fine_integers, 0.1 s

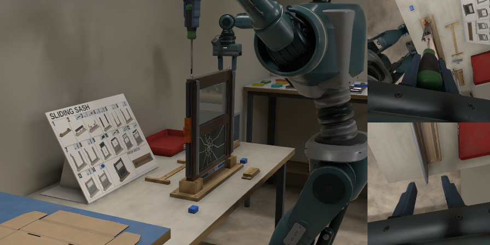R 490 -440 314, -1 -1 -100, 100 3 -1, 44. L 366 136 529, 0 0 -100, 86 -51 0, 29. Base. Camera -308 1478 558, 45 -87 -21, -89 -46 0
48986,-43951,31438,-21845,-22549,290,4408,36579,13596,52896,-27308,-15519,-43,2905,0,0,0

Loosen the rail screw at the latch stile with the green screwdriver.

48991,-43952,31435,-21847,-22551,288,4407,36584,13602,53018,-30247,-8166,-49,39,-1,-3,-1
